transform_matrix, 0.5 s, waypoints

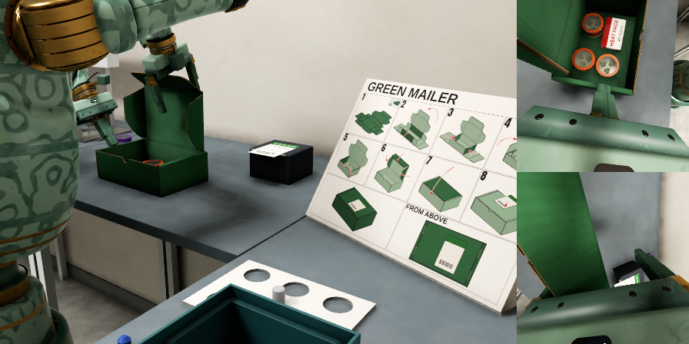R 498 -20 197, 33 -1 -95, 94 -4 33, 110. L 399 127 83, 9 -55 -83, -99 4 -14, 0. Base. Camera -390 -905 392, 77 56 -30, 59 -81 -1
right matrix: 0.041 0.944 0.327 0.498 0.999 -0.039 -0.012 -0.020 0.002 0.327 -0.945 0.197; gripper: 0.110
left matrix: -0.113 -0.989 0.094 0.399 -0.833 0.043 -0.551 0.127 0.541 -0.140 -0.829 0.083; gripper: 0.000
base: 0.000 0.000 0.000

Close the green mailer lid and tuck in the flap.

right matrix: 0.044 0.803 0.595 0.493 0.999 -0.035 -0.026 -0.020 0.000 0.595 -0.803 0.146
left matrix: -0.111 -0.990 0.085 0.398 -0.843 0.049 -0.535 0.127 0.526 -0.131 -0.840 0.073
